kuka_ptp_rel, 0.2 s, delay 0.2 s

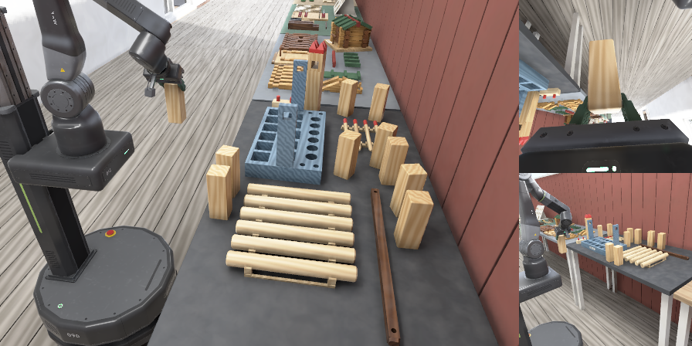R joints -10 11 115 55 58 -111, 330 165 1009, 2 71 -71, -100 3 0, 50. Torso joints 450. Base. Camera 771 -959 1454, -11 82 -56, 99 14 1

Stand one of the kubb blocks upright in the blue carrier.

PTP_REL {A1 -0.07, A2 -0.25, A3 -0.01, A4 -0.11, A5 0.10, A6 0.29}
GRIP(39.6)
SET_torso({t1 5.1})
